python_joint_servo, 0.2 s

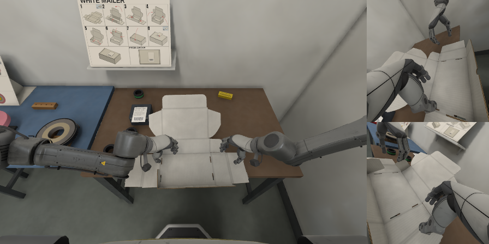R joints 70 67 -127 115 -33 -23 128, 459 -206 123, -8 14 -99, 83 56 1, 59, tips 12 13 134, 25 88 136, 7 88 135, -11 89 132. L joints 47 53 -92 128 11 -46 60, 448 73 139, 0 -4 -100, -64 77 -3, 59, tips 12 -13 134, 25 -88 135, 7 -89 135, -11 -89 131. Torso joints 887. Base. Head 0 52. Camera 131 0 779, 62 0 -78, 0 -100 0
right.servo_j([1.216, 1.167, -2.223, 2.014, -0.578, -0.400, 2.237])
right.gripper.move(0.059)
right.move_thumb(0.012, 0.013, 0.134)
right.move_index(0.025, 0.088, 0.136)
right.move_middle(0.007, 0.088, 0.135)
right.move_ring(-0.011, 0.089, 0.132)
left.servo_j([0.814, 0.933, -1.605, 2.226, 0.190, -0.809, 1.047])
left.gripper.move(0.059)
left.move_thumb(0.012, -0.013, 0.134)
left.move_index(0.025, -0.088, 0.135)
left.move_middle(0.007, -0.089, 0.135)
left.move_ring(-0.011, -0.089, 0.131)
torso.move(0.887)
base.move(0.000, 0.000, 0.000)
head.move(0.000, 0.899)

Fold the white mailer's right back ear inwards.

right.servo_j([1.188, 1.219, -2.184, 2.009, -0.437, -0.444, 2.332])
right.move_thumb(0.013, 0.013, 0.134)
right.move_index(0.025, 0.089, 0.136)
left.servo_j([0.905, 0.876, -1.695, 2.112, 0.292, -0.627, 0.858])
left.move_thumb(0.012, -0.014, 0.134)
left.move_middle(0.007, -0.089, 0.136)
head.move(-0.001, 0.899)
